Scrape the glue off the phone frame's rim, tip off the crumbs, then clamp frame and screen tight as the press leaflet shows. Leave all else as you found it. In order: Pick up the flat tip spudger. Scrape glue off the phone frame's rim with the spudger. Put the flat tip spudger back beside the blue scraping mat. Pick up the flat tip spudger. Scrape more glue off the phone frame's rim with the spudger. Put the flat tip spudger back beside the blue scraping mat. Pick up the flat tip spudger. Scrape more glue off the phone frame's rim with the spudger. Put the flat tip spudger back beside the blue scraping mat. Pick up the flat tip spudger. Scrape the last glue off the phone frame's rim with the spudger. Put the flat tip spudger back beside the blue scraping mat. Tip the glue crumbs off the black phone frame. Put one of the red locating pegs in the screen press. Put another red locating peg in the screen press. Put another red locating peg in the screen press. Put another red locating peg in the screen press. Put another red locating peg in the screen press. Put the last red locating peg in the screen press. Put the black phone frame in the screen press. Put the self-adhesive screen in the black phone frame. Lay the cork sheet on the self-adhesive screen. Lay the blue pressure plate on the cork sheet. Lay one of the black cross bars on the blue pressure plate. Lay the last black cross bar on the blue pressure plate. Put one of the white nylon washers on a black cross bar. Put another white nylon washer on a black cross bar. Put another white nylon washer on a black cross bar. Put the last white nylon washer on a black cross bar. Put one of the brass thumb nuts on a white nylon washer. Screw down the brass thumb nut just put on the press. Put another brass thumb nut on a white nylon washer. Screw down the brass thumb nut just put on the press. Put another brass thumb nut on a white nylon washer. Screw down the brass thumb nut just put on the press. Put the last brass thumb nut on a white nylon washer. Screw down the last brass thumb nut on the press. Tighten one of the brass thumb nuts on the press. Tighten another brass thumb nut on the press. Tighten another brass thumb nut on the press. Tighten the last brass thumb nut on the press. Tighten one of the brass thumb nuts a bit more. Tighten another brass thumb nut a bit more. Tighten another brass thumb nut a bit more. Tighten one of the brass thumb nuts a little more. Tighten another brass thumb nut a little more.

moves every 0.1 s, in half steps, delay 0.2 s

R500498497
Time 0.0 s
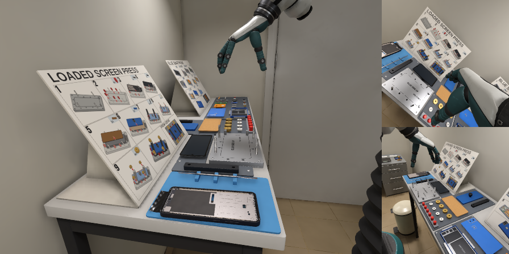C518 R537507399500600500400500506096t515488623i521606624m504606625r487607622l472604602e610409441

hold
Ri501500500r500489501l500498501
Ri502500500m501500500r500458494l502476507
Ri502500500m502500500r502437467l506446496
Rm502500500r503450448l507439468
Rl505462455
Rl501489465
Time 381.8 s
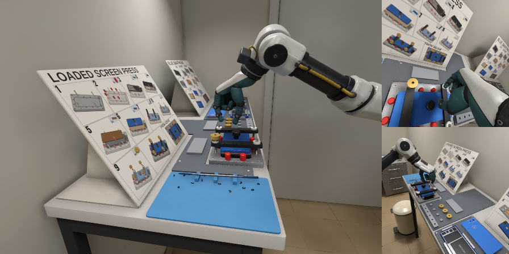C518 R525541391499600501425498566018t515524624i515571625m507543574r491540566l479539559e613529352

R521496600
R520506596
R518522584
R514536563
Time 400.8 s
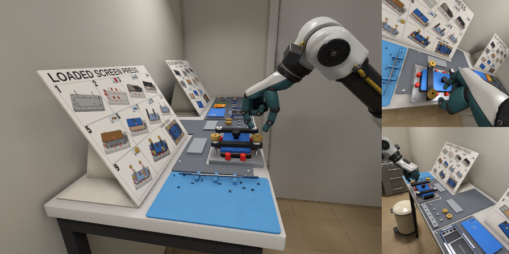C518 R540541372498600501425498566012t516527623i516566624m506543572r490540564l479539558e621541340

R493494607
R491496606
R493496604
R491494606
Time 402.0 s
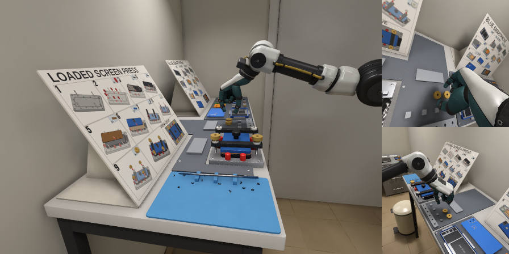C518 R535546435499600500425499566021t515522625i515572625m506543575r490540566l478539560e620519378

hold
R502498496
hold
hold
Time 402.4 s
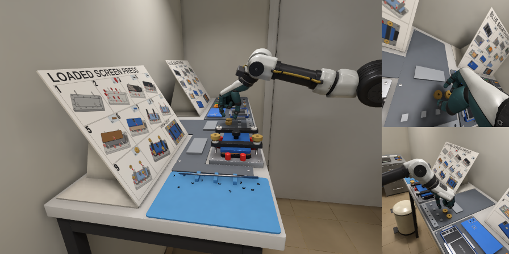C518 R535551437498600501425498566021t515522625i515572625m506543575r490540566l478539560e620520378

hold
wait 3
R500512497
R500528497
R500530497
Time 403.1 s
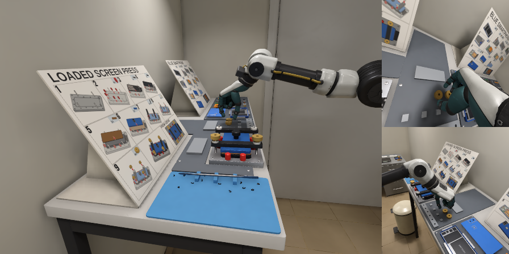C518 R534551437498600501425498566021t515522625i515572625m506543575r490540566l478539560e620520377

R500516497
hold
R503498497
Rt500506500i500495500
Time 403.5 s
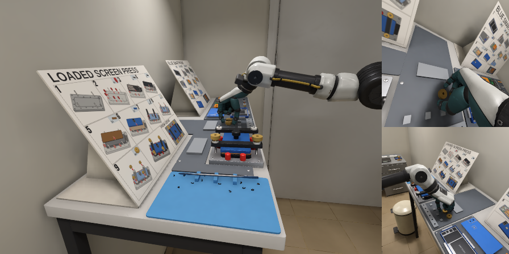C518 R534557437498600501425498566021t515522625i515572625m506543575r490540566l478539560e620521376

hold
R503496497t500506500i500495500
Rt500505500i500495500
Rt500504500i500495500
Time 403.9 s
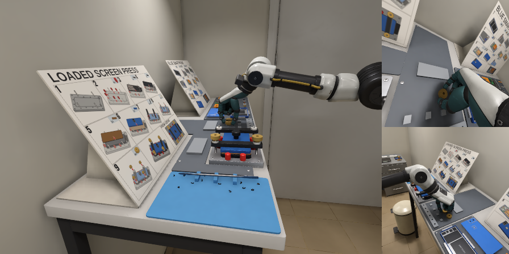C518 R534557437498600501425498566014t515527625i515568625m506543575r490540566l478539560e620521376

Rt500503499i500497499m500500499
Rt501507498i501493498m500500497r500500498l501500498
Rt501511497i502490497r500500497
R501496499i501490497m500500497l501500497
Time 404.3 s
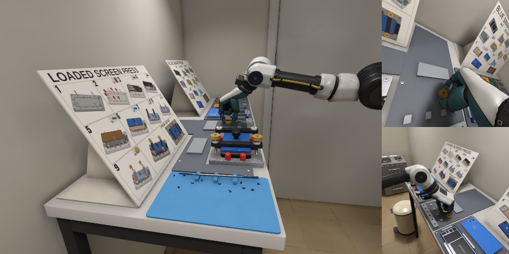C518 R534557437498600501425498566010t515529625i515565625m506543574r490540566l478539560e620521376

Rt500511497i501489497m500500497r500500497
R503496497m500500497r500500497l501500497
Rm500500497r500500497
R503496497t501511497m500500497r500500497l500500498
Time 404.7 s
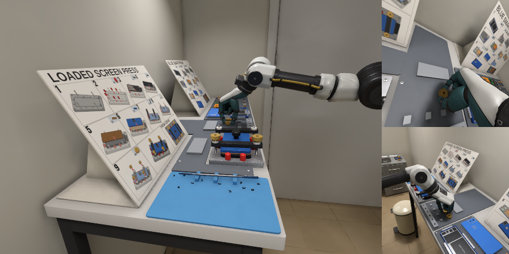C518 R534558437498600501425498566009t515530624i515564625m506544570r490540562l479539556e620521376

Rm500500497r500501497l500500498
hold
Rm500500497r500501498l500501498
R502482496
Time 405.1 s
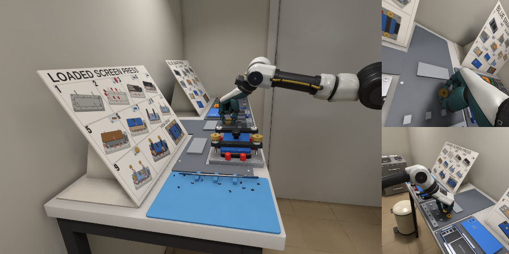C518 R534558437498600501425498566009t515530624i515565625m506544566r490541559l479539553e620521376

R502458493
R496432484500498500500m500501498r499501499l500501499
R491418467500494500500
R483426443500488500500
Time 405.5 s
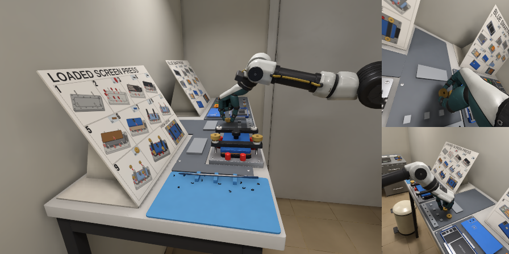C518 R534553436498600501425498566009t515530624i515565625m507544564r490541557l479540552e620521377

R475454420500480500500r500501499l500501499
R469478407500476500500
R466490401500472500500
R467494402500472500500
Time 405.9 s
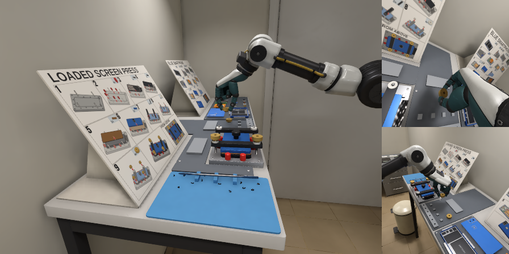C518 R529541423498600501418498558009t515530624i515565625m507545562r490542556l478542551e617520374

R470494405500474500500
R475500420500478500500
R482508445500486500500
R491512467
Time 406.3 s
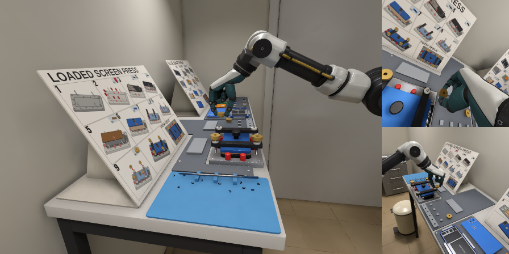C518 R522540403498600501409498541009t515530624i515565625m507545562r490543556l478542551e614523365

R496508484500498500500
R500500492
hold
hold
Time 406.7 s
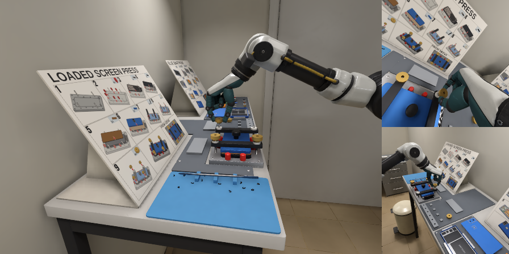C518 R520543398498600501407498537009t515530624i515565625m507545562r490543556l478542551e612524361

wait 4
R500496497
R500496494501500501500
R502498493
R502504496
R501506499
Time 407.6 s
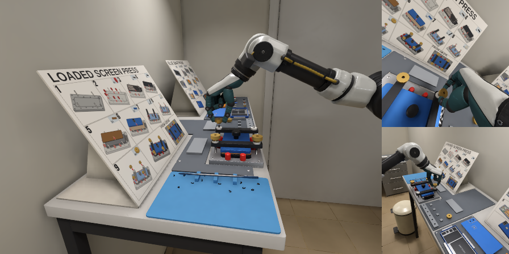C518 R519543397498600501407498537009t515530624i515565625m507545562r490543556l478542551e612524360

R503508497
R503504497t500505499i501494499
Rt500501500i500501500
Rt500498500i500502500
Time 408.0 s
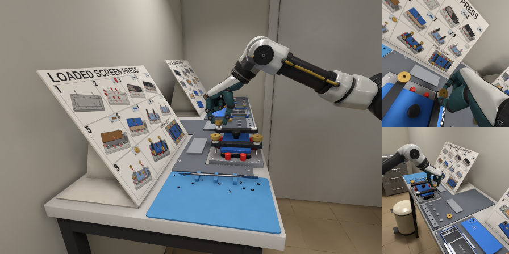C518 R519545397498600502407497537009t515530624i515564625m507545562r490543556l478542551e613525360

Rt500496500i500504500
Rt500491500i500508500m500499503r500499502l500499501
Ri500506500m500499507r500497503l501498505
Rt500495500m500499509r500498506l500499504
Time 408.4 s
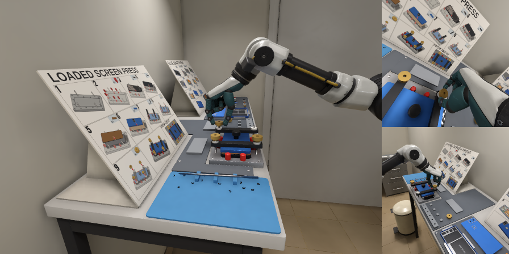C518 R519545397498600501407497537013t515528624i515567625m507545562r490543556l478542551e613525360

Rr500499504l501498504
Rm500500505l501499504
Rr500500502l501499504
Rr500500502
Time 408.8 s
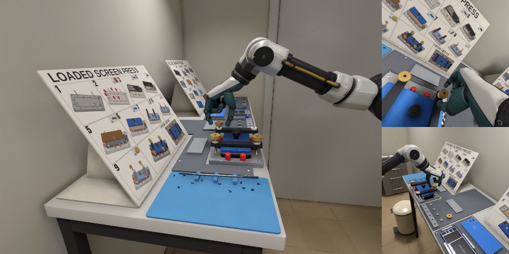C518 R519545397498600501407497536023t515521624i515573625m507543571r490540561l478540555e613525360

Rr500500502
Rr500500502l500500501
R503496497r500500502
R512496495r500500502
R520496492499498499500
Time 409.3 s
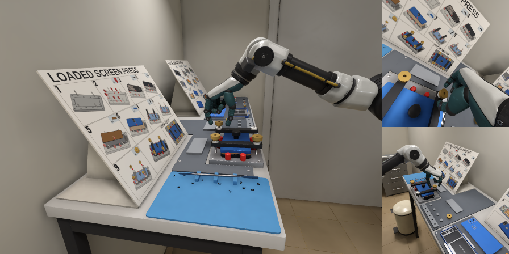C518 R519545397498600501407497536023t515520624i515573625m507543574r490540564l479539559e613525360

R527496500
R529494508
R535496509
R535496500i500492500
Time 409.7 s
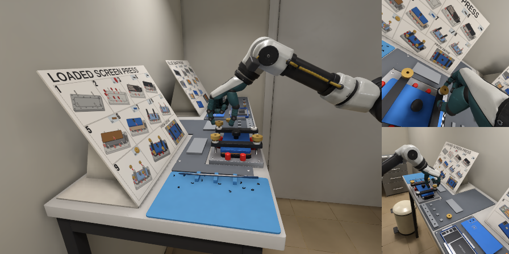C518 R522545396498600501407498536025t515520624i515576626m507543574r490540566l479539560e615528361

R532498484i501489499
R522498471i502488499
R507496461i502488499
R492498461i502493499
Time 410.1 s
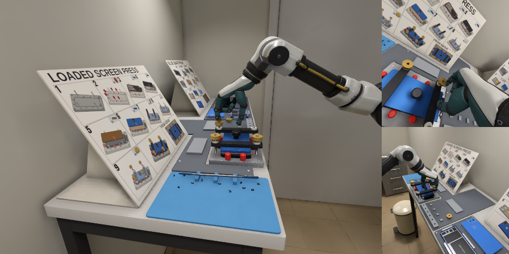C518 R529545398498600501407498536026t515520624i513579626m507543574r490540566l479539560e621531364

R479498471i501499500
R474496486i500504501
R473496500i499505501
R477496513i499504500
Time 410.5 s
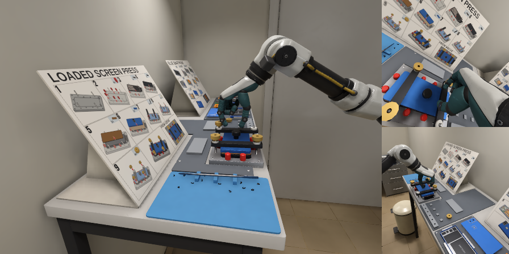C518 R528545391498600501407498536020t515520625i516567625m507543574r490540566l479539560e619533360

R486496523i499503500
R497496530i499504500
R511496533i498505501
R524496532i498502500
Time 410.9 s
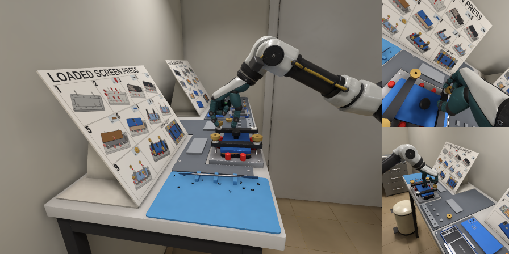C518 R522545392498600500406499535021t515520625i516569625m507543574r490540566l479539560e615529359

R533496516500502500500
R537496499i500494499
R532498482i500493499
R521496470i501492500
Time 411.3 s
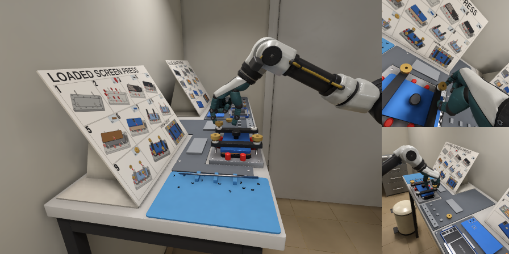C518 R525545398498600501407498536026t515520624i514580626m507543574r490540566l479539560e618529364

R507496464i502492500
R493498460i502493500
R480500469
R471498483i500501500
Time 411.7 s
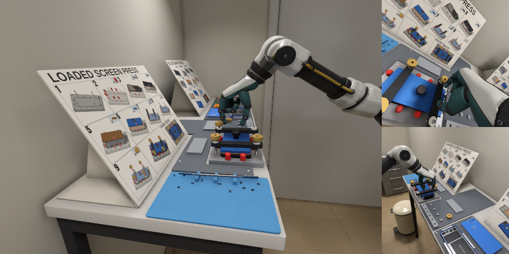C518 R530545395498600501407498537022t515520624i514571625m507543574r490540566l479539560e621533363

R472496502i499503500
R477496513
R486496523i499505500
R496496531i499506501
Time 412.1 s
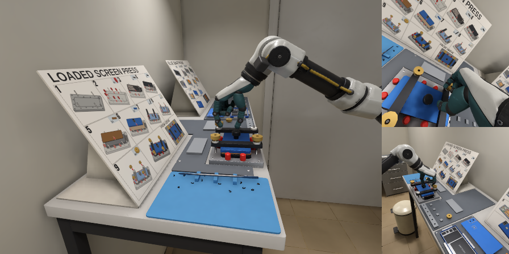C518 R524546391499600500407499536021t515520625i516569625m507543574r490540566l479539560e617531359

R511496533i499507501
R526496531i498503500
R535496514
R537496502i499494499
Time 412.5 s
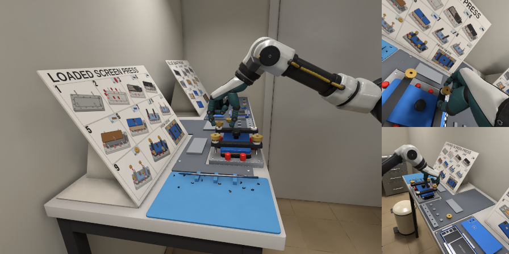C518 R522546395498600500406498535025t515520625i516577626m507543574r490540566l479539560e615528361

R530496483i500492499
R522496471i501491500
R507496464i502491500
R493498460i502492500
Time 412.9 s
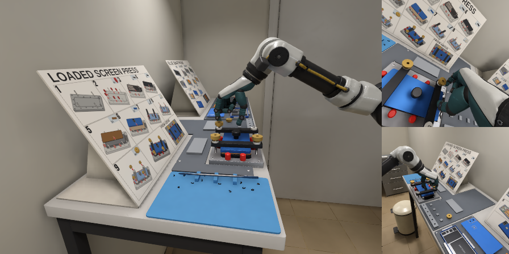C518 R529546398498600501407498536026t515520624i513579625m507543574r490540566l479539560e621531364

R479498468
R472498482i501501500
R473496500i500503500
R477496513
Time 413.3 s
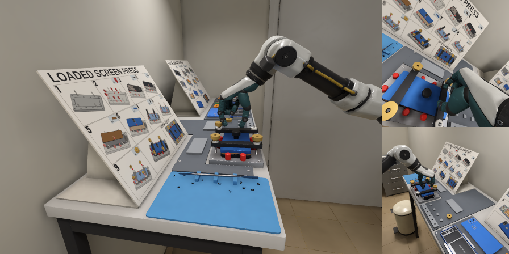C518 R528546391498600501407498536021t515520625i515569625m507543574r490540566l479539560e619533360

R486496523i499504500
R497496530
R511496533i498506501
R526496531i498503500
